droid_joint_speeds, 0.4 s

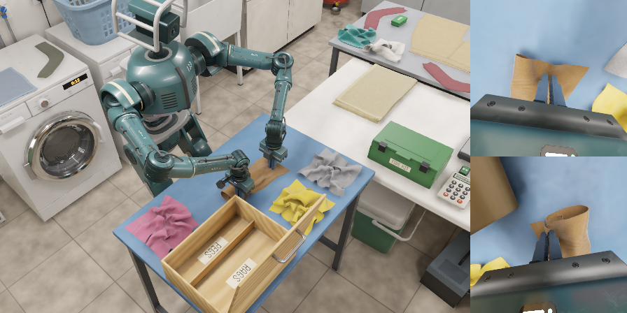R joints 83 18 -109 88 85 -69 -18, 452 -49 816, -2 1 -100, -100 3 2, 5. L joints 81 37 -105 97 81 -70 -29, 449 161 815, -2 -1 -100, 100 -2 -2, 6. Torso joints 399. Base. Camera 1140 -798 2084, -48 51 -72, 75 66 -4

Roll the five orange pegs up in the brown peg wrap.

[0.00, 0.01, 0.00, 0.03, -0.01, 0.00, 0.03, 0.95, 0.00, 0.01, 0.00, 0.03, -0.01, 0.00, 0.02, 1.00, 0.000, 0.000, 0.000, 0.000]
